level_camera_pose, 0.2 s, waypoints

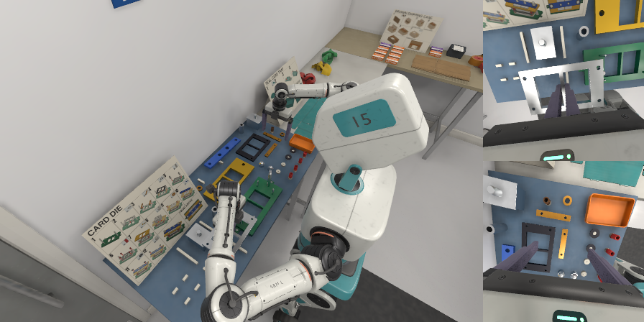R 196 895 995, 0 100 0, 83 0 -55, 128. L -28 859 409, 0 100 0, 53 0 85, 9. Base. Camera 1896, 1 75 66, 100 -2 0
R549724499500600500583500445128 L493715352500600500553500585009 B500500500

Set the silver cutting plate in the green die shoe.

L499712363500600501554500584000
